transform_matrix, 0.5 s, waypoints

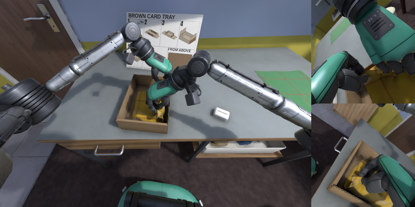R 423 48 863, -1 1 -100, -2 100 1, 0, tips 11 51 119, 21 55 125, 3 60 127, -12 51 122, -28 53 109. L 535 46 888, 1 1 -100, 0 100 1, 0, tips 17 -45 121, 16 -60 125, 3 -57 124, -12 -53 121, -27 -54 110. Base. Head 8 40. Camera 171 12 1223, 61 11 -78, 14 -99 -3
right matrix: -1.000 -0.022 -0.009 0.423 -0.022 1.000 0.007 0.048 0.009 0.007 -1.000 0.863; gripper: 0.000; thumb: 0.011 0.051 0.119; index: 0.021 0.055 0.125; middle: 0.003 0.060 0.127; ring: -0.012 0.051 0.122; little: -0.028 0.053 0.109
left matrix: -1.000 0.003 0.010 0.535 0.003 1.000 0.007 0.046 -0.010 0.007 -1.000 0.888; gripper: 0.000; thumb: 0.017 -0.045 0.121; index: 0.016 -0.060 0.125; middle: 0.003 -0.057 0.124; ring: -0.012 -0.053 0.121; little: -0.027 -0.054 0.110
base: 0.000 0.000 0.000
head: 0.141 0.696

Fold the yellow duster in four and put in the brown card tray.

right matrix: -1.000 -0.015 -0.004 0.423 -0.015 1.000 0.015 0.067 0.004 0.015 -1.000 0.854; thumb: 0.019 0.074 0.105; index: 0.019 0.036 0.115; middle: 0.005 0.047 0.121; ring: -0.012 0.052 0.122; little: -0.028 0.054 0.109
left matrix: -1.000 -0.005 0.011 0.535 -0.004 0.997 0.076 0.071 -0.012 0.076 -0.997 0.872; thumb: 0.020 -0.073 0.105; index: 0.020 -0.038 0.116; middle: 0.004 -0.048 0.120; little: -0.027 -0.055 0.110
